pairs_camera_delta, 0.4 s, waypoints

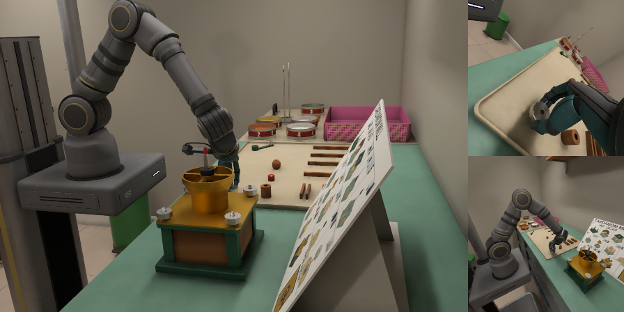R -10 78 1035, 6 96 29, 30 -29 91, 34, tips 13 16 105, 20 62 106, 6 63 105. Base. Camera 1203, -6 -96 -29

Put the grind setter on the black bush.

position x=-9 y=-51 z=-65 rotation rx=+0.2 ry=+4.8 rz=+1.4 grip=-15 thumb thumb_x=+0 thumb_y=+10 thumb_z=-2 index index_x=+0 index_y=-6 index_z=-1 middle middle_x=-1 middle_y=-6 middle_z=-1 | base forward=+0 left=+0 turn_left=+0.0
